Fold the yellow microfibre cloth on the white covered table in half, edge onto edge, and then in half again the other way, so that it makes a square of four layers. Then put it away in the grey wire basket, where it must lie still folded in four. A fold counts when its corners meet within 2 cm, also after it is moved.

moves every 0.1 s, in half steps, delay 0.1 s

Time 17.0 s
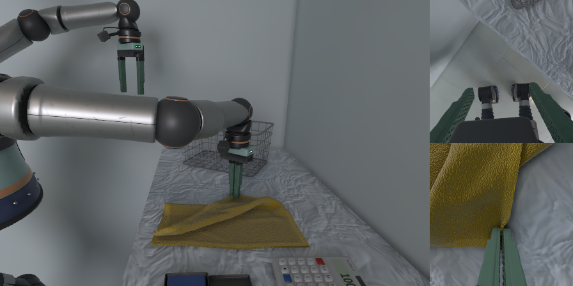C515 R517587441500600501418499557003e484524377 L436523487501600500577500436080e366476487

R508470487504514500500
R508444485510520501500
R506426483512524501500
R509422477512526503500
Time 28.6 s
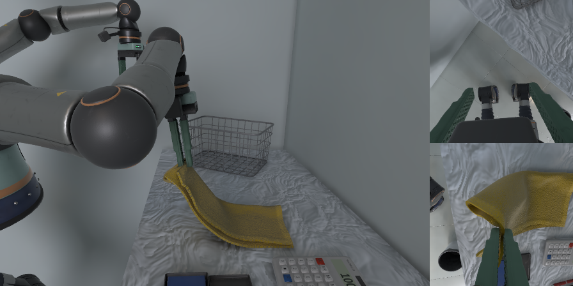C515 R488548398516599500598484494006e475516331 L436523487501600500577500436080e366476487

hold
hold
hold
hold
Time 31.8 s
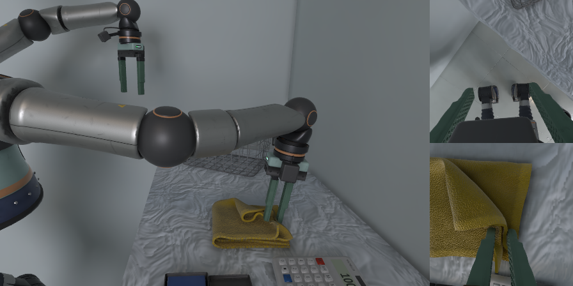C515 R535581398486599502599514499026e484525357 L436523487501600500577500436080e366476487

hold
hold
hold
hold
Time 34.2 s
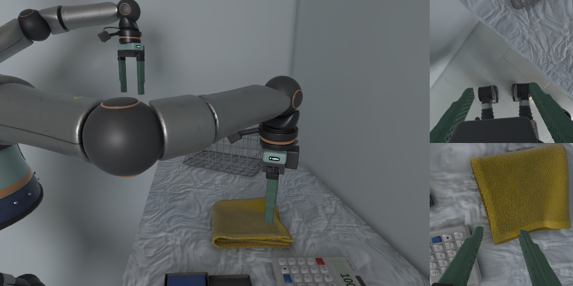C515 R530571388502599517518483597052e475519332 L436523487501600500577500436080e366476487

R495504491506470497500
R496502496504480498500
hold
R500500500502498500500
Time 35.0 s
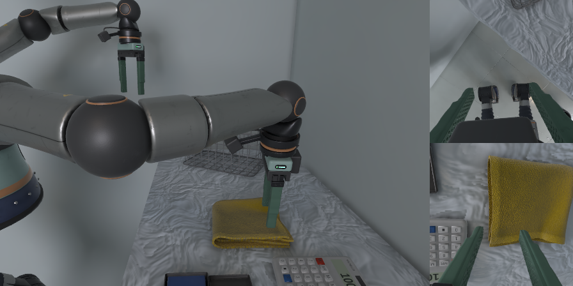C515 R530572386501598521501479598052e474518329 L436523487501600500577500436080e366476487

R504546504500496500500
R504552502500496500500
R504544502
R502534502
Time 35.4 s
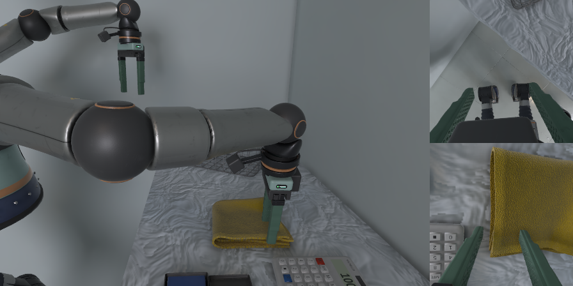C515 R531582387499598521499479598052e475520331 L436523487501600500577500436080e365476487

R500526502
R500522500500500500489
R502514504
R499508506498500500484
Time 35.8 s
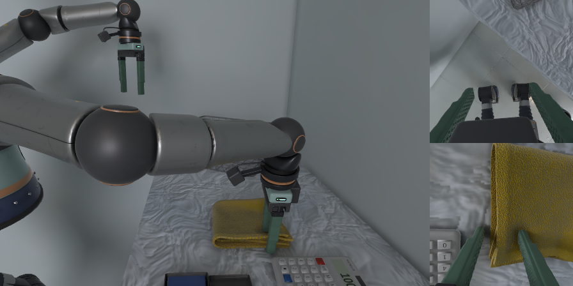C515 R531586388500598522499478598041e475521332 L436523487501600500577500436080e365476487

R499508508
R499508508498500500490
R499508510
R499510508498500502490
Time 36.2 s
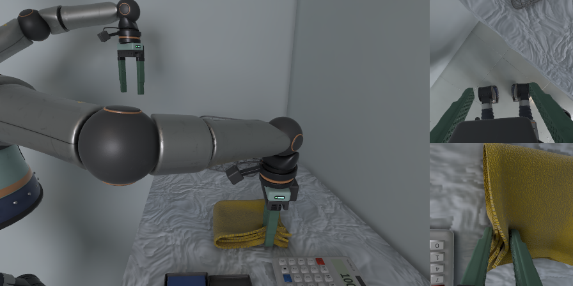C515 R531586390500598521499479598024e475522332 L436523487501600500577500436080e366476487

R499512510
R499514508498500502491
R499514508498500500491
R499516506498498500494
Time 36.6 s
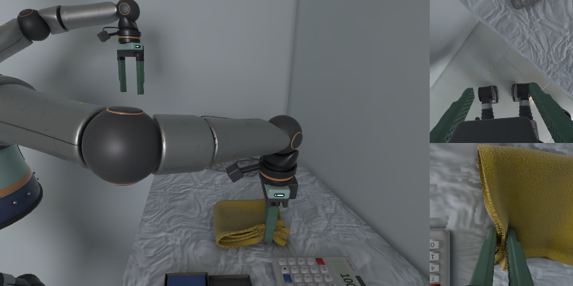C515 R531586391501598521499479598013e476522333 L436523487501600500577500436080e366476487

R497516506498498502494
R498518504498500502494
R498518504500500502494
R498518502500500502495
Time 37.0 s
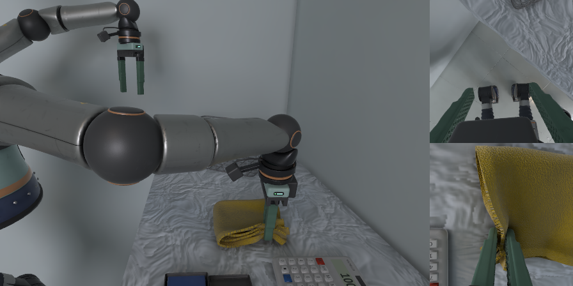C515 R531586392501598521499479598011e476522334 L436523487501600500577500436080e366476487

hold
R497508506496500498500
R499494512493500491500
R500472520492502481500
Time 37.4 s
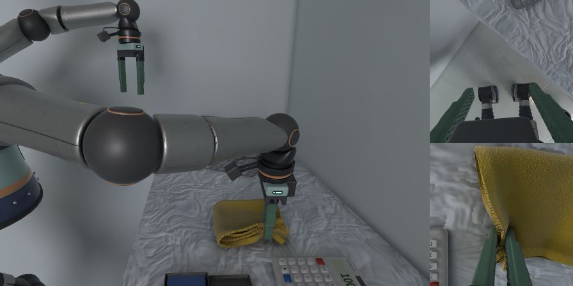C515 R531585393504598519499481598010e476522334 L436523487501600500577500436080e366476487

R499448528489502473500
R501434530487502468500
R500432532487504468500
R501430542495508475500
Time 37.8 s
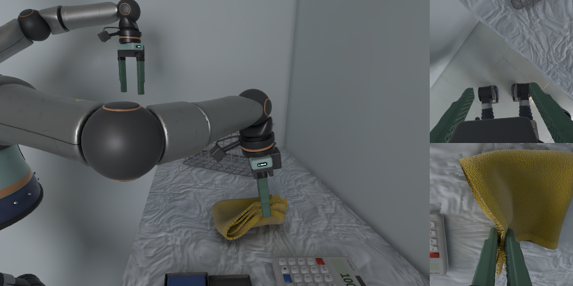C515 R531572399526596510498490600010e476520334 L436523487501600500577500436080e366476487

R500422554508512483500
R499420562516516486500e515492528
R499422566518518486500e518490536
R498422568519520490500e519490544
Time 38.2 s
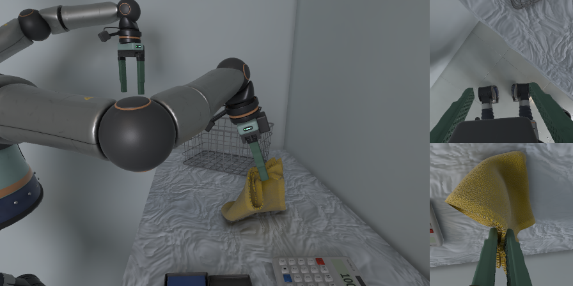C515 R530555412538591515507481598010e479519340 L436523487501600500577500436080e366476487

R499424564521522494500
R499422562522530500500
R499420562523536507500
R499420564525540511500
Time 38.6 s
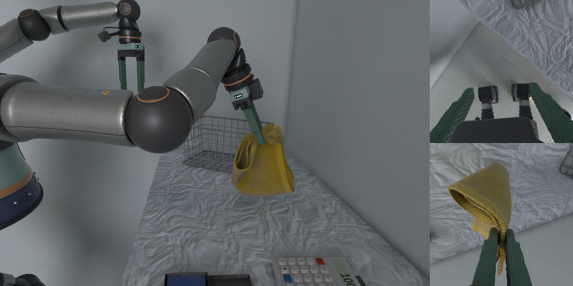C515 R530538426542589520528466590010e484516354 L436523487501600500577500436080e366476487

R499422564525542511500
R499432564525542511500
R499442562525542513500
R498456556525542513500
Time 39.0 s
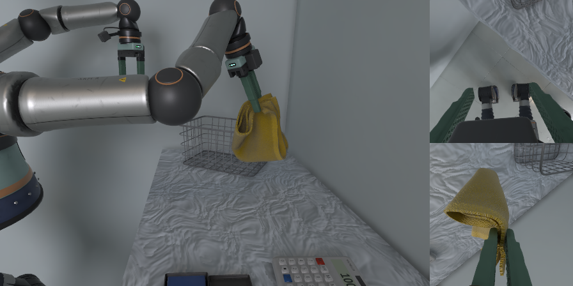C515 R529523440540589523557456570010e485510371 L436523487501600500577500436080e366476487

R498466554524544515500
R498474554524544515500
R500476554524544515500
R500480556524544515500
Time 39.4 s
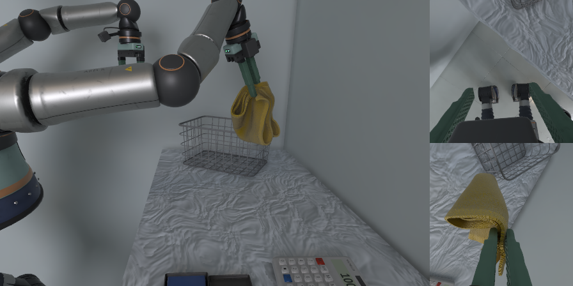C515 R529516452537589527580455539010e483505384 L436523487501600500577500436080e366476487

R498482556523544513500
R498486556524542515500
R498488554528540517500
R498492552530540517500
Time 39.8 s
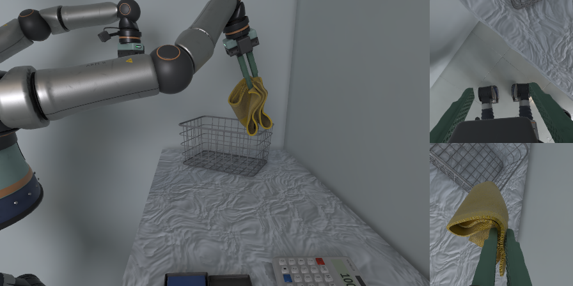C515 R528513464535588531592462503010e479502394 L436523487501600500577500436080e366476487

R498494550530540515500
R498496552530538515500
R498498552530538517500
R498500552530538517500
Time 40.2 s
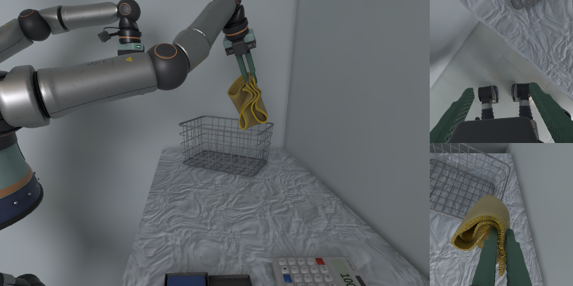C515 R528512476534585540592477469010e476501401 L436523487501600500577500436080e366476487

R498500552530538517500
R498498550530538517500
R498496550528538517500
R499498548528536517500
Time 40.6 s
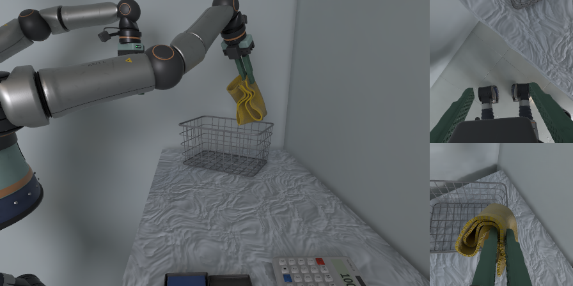C515 R527512487536580548581499442010e473501406 L436523487501600500577500436080e366476487

R499498544526532515500
R500500534521526512500
R499498524513518508500
R501498512508510505500
